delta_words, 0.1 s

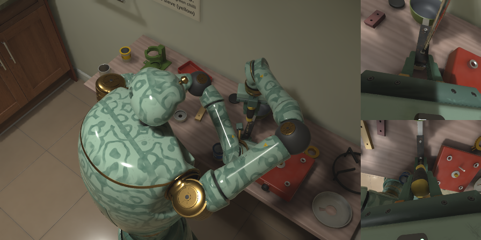R 212 1086 831, 0 100 1, 98 0 -19, 28. L 208 1255 823, 31 61 73, 92 0 -39, 25. Base. Camera 1308, -3 81 59, 100 4 0

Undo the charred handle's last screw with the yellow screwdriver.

R up 1 cw 29 close 27 L right 0 tipaway 0 close 25 B500500500
